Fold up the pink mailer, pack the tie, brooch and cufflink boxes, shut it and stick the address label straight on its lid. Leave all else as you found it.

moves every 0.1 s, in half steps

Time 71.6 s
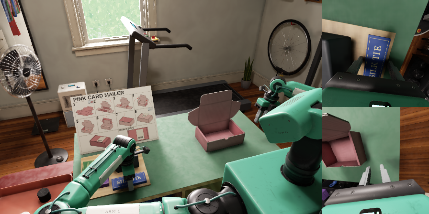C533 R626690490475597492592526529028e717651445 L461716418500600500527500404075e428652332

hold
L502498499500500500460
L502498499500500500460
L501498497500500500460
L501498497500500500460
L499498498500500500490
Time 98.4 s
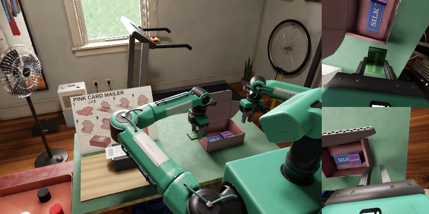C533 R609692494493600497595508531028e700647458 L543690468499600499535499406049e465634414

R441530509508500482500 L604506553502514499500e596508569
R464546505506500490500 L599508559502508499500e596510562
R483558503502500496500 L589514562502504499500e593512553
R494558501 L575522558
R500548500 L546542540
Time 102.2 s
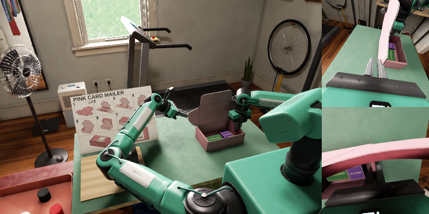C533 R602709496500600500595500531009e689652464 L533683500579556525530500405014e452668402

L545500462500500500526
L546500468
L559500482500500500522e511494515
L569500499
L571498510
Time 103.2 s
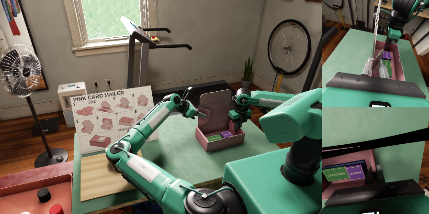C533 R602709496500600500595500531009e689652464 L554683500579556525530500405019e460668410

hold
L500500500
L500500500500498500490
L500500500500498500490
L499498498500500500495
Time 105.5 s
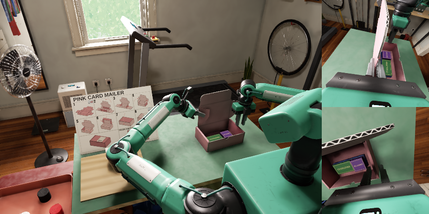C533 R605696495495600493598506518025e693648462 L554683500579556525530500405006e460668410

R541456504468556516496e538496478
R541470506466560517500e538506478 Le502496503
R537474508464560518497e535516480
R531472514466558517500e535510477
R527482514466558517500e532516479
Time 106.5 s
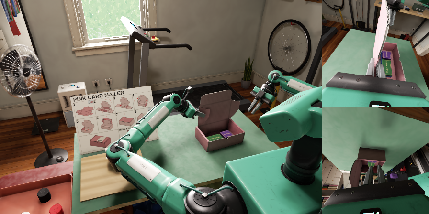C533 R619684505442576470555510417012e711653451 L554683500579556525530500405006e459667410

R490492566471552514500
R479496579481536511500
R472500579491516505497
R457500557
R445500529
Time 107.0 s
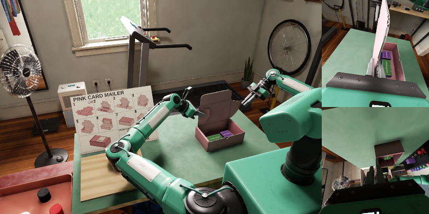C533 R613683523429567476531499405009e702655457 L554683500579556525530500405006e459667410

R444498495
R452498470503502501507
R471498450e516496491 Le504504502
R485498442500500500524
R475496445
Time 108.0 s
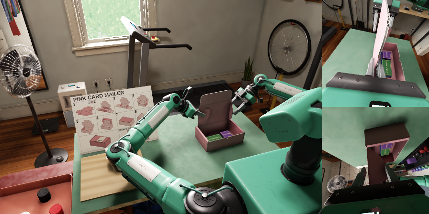C533 R591683508430567477531500405057e699655459 L554683500579556525530500405006e460667410

R469498499
R485498506500502500466
hold
hold
R498498497500500500497
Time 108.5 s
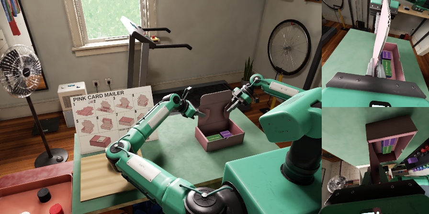C533 R587683509429567477531500405020e696655461 L554683500579556525530500404006e459667410

hold
hold
R498498497503500501491
R498498497503500501491
R499498494500498500495
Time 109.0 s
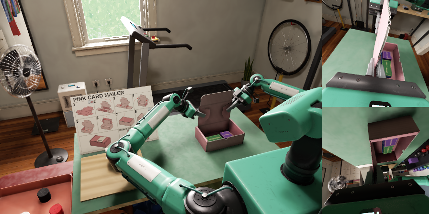C533 R587683509429567478530500405008e696655461 L554683500579556524529500404006e460667410

hold
R497498495
hold
hold
L488498495
L473494490500496500512
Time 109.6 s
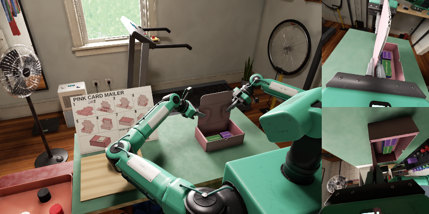C533 R587683509429567476532500405007e696655461 L553683499579556524528500404008e459668410

L448482482
L430462478499496505510
R501498495504500500500 L428436484494498522500e480434489
R502498492510500501500 L439416494489500541491e506392518
R505500485520500507500 L474406503482502557500e547366549
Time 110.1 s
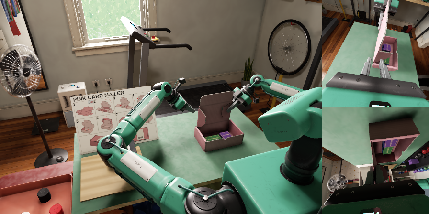C533 R587683508429567480531505405007e697655460 L537670496567571521530500405019e454656406

R508500482527500510500e535502480 L513412506479500568483e587354570
R511504480532500511500 L553426504478500570500e622360579
R510504481534500510500 L577442502479500568494e645378575
R506504483528500509500 L592468495481500559500e651408565
R504502486519498505500 L597488492487500549500
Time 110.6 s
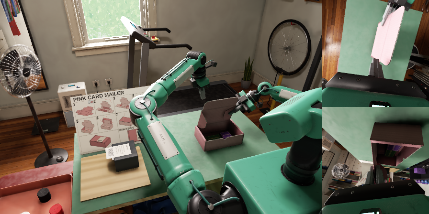C533 R589684504423563498529532410007e707656453 L553655497518598505530500405000e483624422

L587504487490500538500
L573512483491500528500
R496500498501500502500 L549518476494500517500
L527526471498500508510
L511532471498500501508
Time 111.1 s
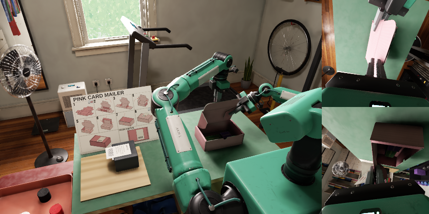C533 R589684503422563498529534411007e709656452 L567659493499600500530500405009e502619429

L505536476496500498521e489514502
R499498498 L502540487492500498500
L501544497488500495538
L501544497485500495500
L501542497483500494507
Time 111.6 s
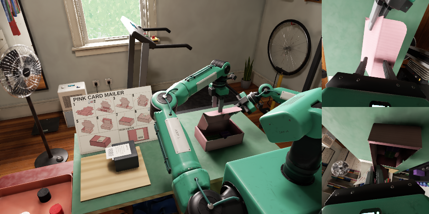C533 R589685503422563498530535411007e709656452 L567669491503600491531490405053e501624430

L497542499488500495500
L497540499496502498492
L497536502508500502500
L496528505519500505482
L498516504516500504500
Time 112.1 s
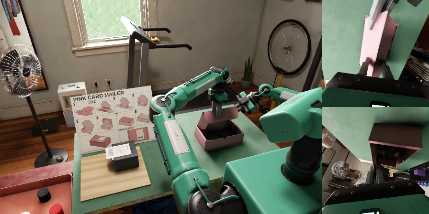C533 R589685503422563499529535411007e709656452 L567676492502600493530493405034e500629431

hold
hold
hold
hold
R499498494505500501500 L497514499508498502500
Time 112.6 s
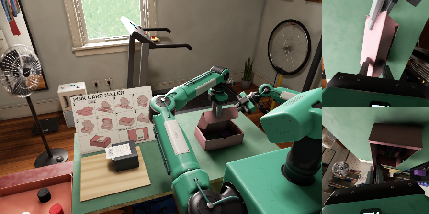C533 R589685503422563499529535411007e709656452 L567676492502600494529494405034e500628431

R500500488511500503500 L499518494516498504500e485496495
R502504483523500508500 L502526483527498507500e474486487
R503510477534500510500 L505532476538498510500
R506516474545500513500 L505542469549496513500
R505520472550500515500 L505548469555498515500
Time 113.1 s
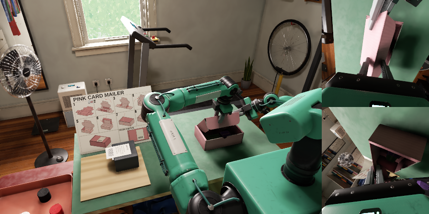C533 R590688500417554517525563426007e716659446 L569682486493596526529527408033e493624427

R506522474551500517500 L504550470553498516500
R504522475548500516500 L504550475549498513500
R502520480540500514500 L501546481543498510500e514492504
R500516484532498511500 L498538485535498508500
R499510487521498509500 L497530488524498505500
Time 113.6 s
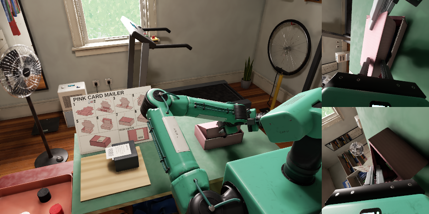C533 R592694496412534534517588456007e723663438 L571691481483577561523563426032e494619426

R498506489513500506500 L497524490514498504500
R498502492507500505500 L496518486496500500500
L498516480477502497510
L498514480464502493504
R499492498 L501510481457500490510
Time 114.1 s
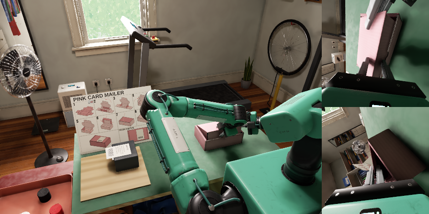C533 R591695494411530535516591462007e724666437 L571693478485584552523554419037e493621426

R507490496 L502506480454500488500
R517488493497502502510 L502504483458500487512e490522503
R533482485497502502504 L499506487470500492500
R548478475
R565464469
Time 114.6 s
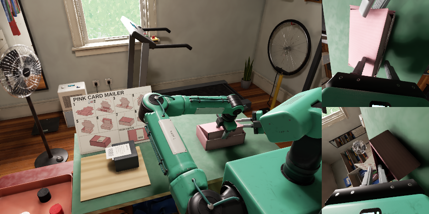C533 R600692492412530536515591460017e729662431 L572693476491595531525532409056e491624427

R575452466501496497506
R567448473504484479500 L495504496
R550454478505468460514
R534462487508460449500
R527472491508458447500
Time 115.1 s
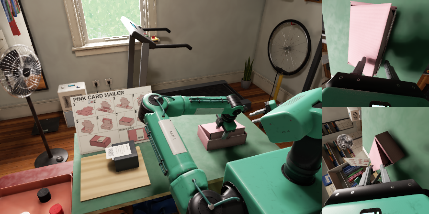C533 R613681487416549522541585469028e735656421 L571694476492595530526531408055e491624427

R525478495507458445500
R527480498509458444500e459480565
R525480499509458444500e452472569 Le503500501
R525480499509458444500
R526480501508458442500
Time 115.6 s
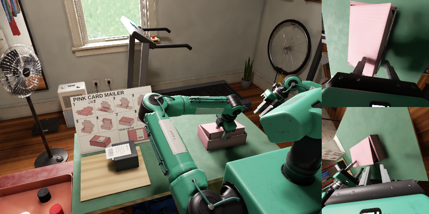C533 R621676487448585499585552502028e726651436 L571694476492595530525531408055e491624427

R527478503507460445500
R523482503507468457500
R514488501505478469500
R508494498502490483500
R502496499500496493500
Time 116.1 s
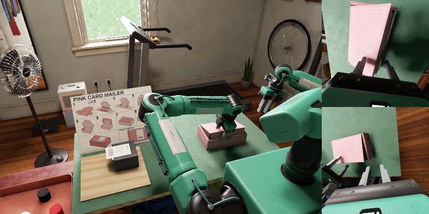C533 R626672488474596494594527522028e716646446 L571694476492595530525531408055e491624427

L499498498
R499498498
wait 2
R498498497 L498498497
R495498496 L497498495
hold
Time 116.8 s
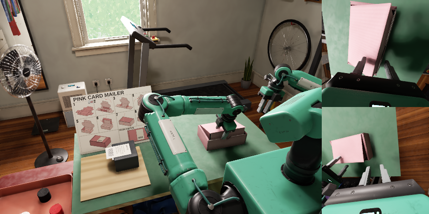C533 R625672488475597494594526522028e716646446 L571694476492595530525531408055e491624427

hold
hold
L512502497495504499500
L523506496489508497500
L519514493481508495500
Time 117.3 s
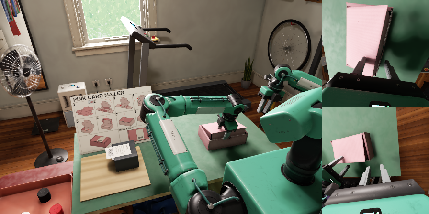C533 R625672488475597494594526522028e716646446 L574695475494597525523526406056e492625428

L508520491475504493500
L501520490473502493500
L500518493473500493500
L500518496476500495500
L500518496484500496500
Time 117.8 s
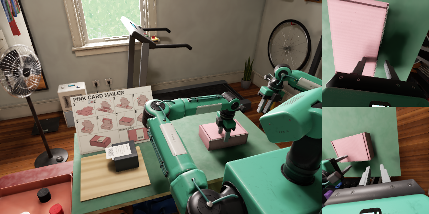C533 R625672488475597494594526522028e716646446 L575700474499600503522503403056e494633430

L500516496492500498500
L498512497
L498512497
hold
hold
L498486497
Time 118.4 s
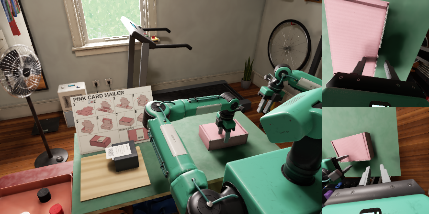C533 R625672488475597494594526522028e716646446 L575701474499600502523502403055e494635430

R499498498 L491462496495498499500
L461442488492488493500e467478482
L424442477488478491494e429480465
L394452469484470488500e406494453
L380466468480466486491e395508443
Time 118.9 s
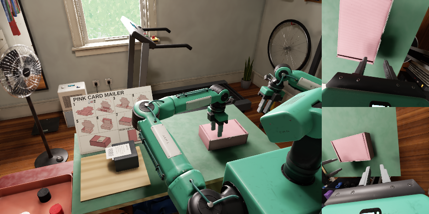C533 R625672488475597494594526522028e716646446 L562689470505600494535492407049e481631424

L373476467479462484500e392516433
L370480467478460485500e393520423
L366482464477460484500e403520420
L366484464477460484495e409524414
L367484466479460484500e415526408
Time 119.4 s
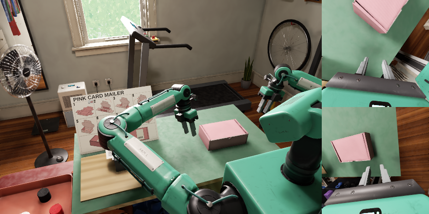C533 R625672488475596494594526522028e716646446 L529684462525595480562469428041e454635403

L365486467481462483500e425524407
L366488469484462479500e434524406
L366490469484460479494e442526404
L367492470485460478500e450528406
L370494471489462476500e460528415
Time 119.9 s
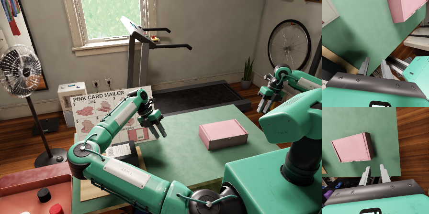C533 R625672488475597494594526522028e716646446 L494682454549585480575447459035e436642377

L368496472490462475500e467524420
L369498474493462476500
L368500475495460475500
L368500475495460475500
L368500475496460472500e489516453
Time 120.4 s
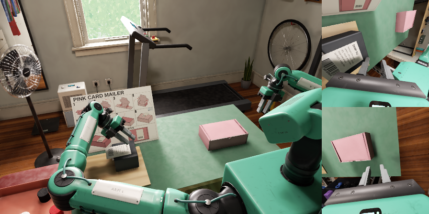C533 R625672488475597494594526522028e716646446 L459682447572570497569429489035e429649356

L369500477497460474500e492512463
L369500477497460474500e496514472
L374500478498464476500e498514489
L399500482498470480500
L433500488499480487500
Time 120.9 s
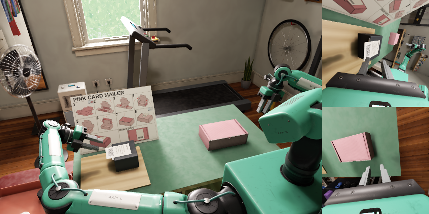C533 R625672488475597494594526522028e716646446 L427682441583552521551415511035e428652349

L469500495499490494500
hold
hold
hold
hold
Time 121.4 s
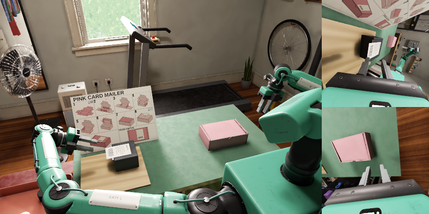C533 R625672488475597494594526522028e716646446 L423682441583550525548413514035e428653350

hold
L503496498
L506496499
hold
hold
hold
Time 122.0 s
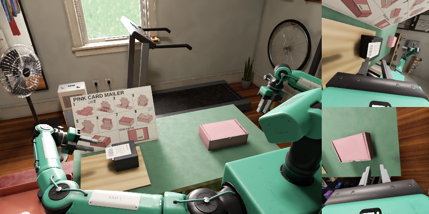C533 R625672488475597494594526522028e716646446 L423682441583550525548414514035e428653349

L514516504
L527534507
L537550508
L540552509
L538544510
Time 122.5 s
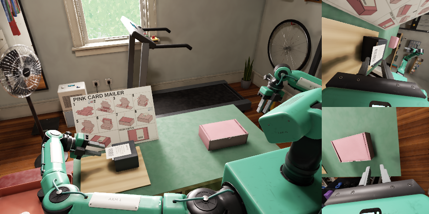C533 R625672488475597494594526522028e716646446 L429691443583550524548414514035e428655348

L536530509
L532518507
L528508505500500500500e499494505
L523490503e500494504
L516474504e499492503
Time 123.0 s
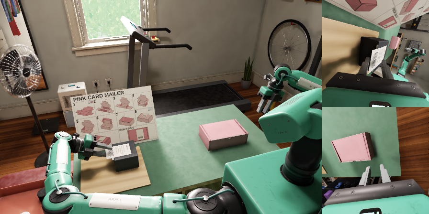C533 R625672488475597494594526522028e716646446 L437695446583550524548413514035e428656347

Re498494501 L509472499
L504474500
L501482497
L498494497500500500489
L495504496
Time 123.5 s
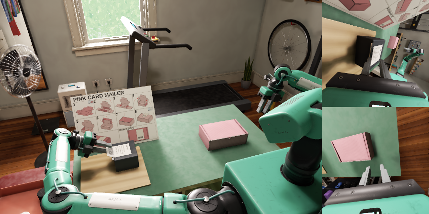C533 R625672488475597494594526522028e716645446 L437691446583550524548414514024e428654347

L494508497
L496506498
hold
hold
L501498497500500500475
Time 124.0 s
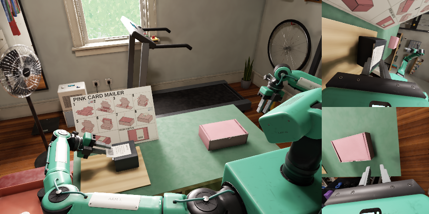C533 R625672488475597494594526522028e716645446 L436693445583550524548413514024e428655347

hold
hold
L504496500
hold
hold
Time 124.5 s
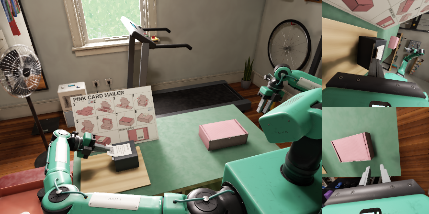C533 R625672488475597494594526522028e716645446 L436693445583550524548413514000e428655347

hold
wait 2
L503488498
L508474498
L513456499
L516444500
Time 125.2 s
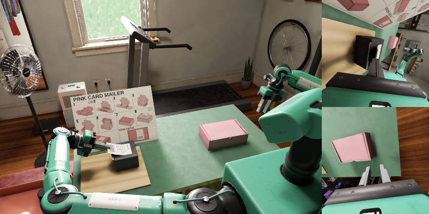C533 R625672488475597494594526522028e716645446 L438688446583550524548413514000e428654346

L517428502
L520420502500504504500
L537426504500520521500
L556442509501538538500
L571460515501552550500
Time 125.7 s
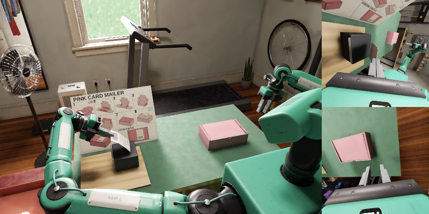C533 R625672488475597494594526522028e716645446 L445671447578561514561421507000e428648351

L577474518502558555500e520450586
L580482518506564550500
L582484517509568543500
L584488518510572533500
L587488519511574526500e536468583
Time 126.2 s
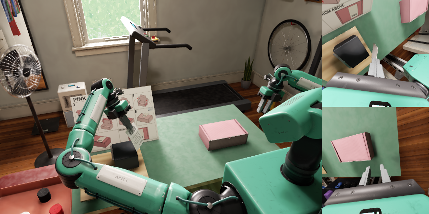C533 R625672488475597494594526522028e716645446 L465666452545588482578452460000e434638371

L587492519511578519500e541462578
L587492519511580515500e547452577
L589494518508580509500e554436570
L587494519507580508500e562426568
L587496519503580505500e570428566
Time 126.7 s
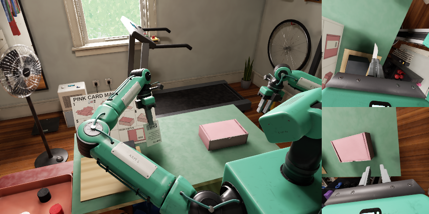C533 R625672488475597494594526522028e716645446 L488665458515594468536465414000e447623389

L587498519499580505500e579434568
L587502519496580505500e587438567
L585502520496580505500e591446565
L584504518493578504500e595454561
L584506518490580506500e598466561
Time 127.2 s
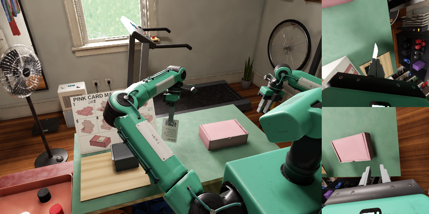C533 R625672488475597494594526522028e716645446 L510665464485592464472461412000e469608405

L583508519489580509500e605466555
L583510519488580511500e603476551
L583510519490578515500e609472541
L582512517491578517500e608476535
L580512518493576520500e602486529
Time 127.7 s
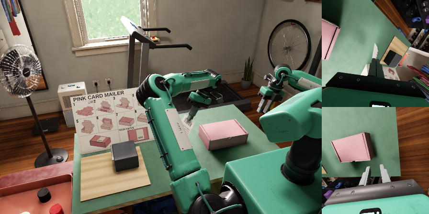C533 R625673488475597494594526522028e716645446 L532668470452585477428447455000e496600417

L580514518493576525500e595498528
L580516518496576525500e590500524
L580518518499576526500e585498515
L578516519502576527500e578496508
L578516519506576527500e571494503
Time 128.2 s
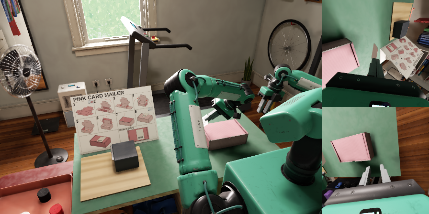C533 R625673488475597494594526522028e716645446 L553672476430570515431428509000e519598421

L577516518510576525500e553500504
L576518519513576523500e540506505
L576518519516576521500
L576518519518578520500
L574518515519578517500
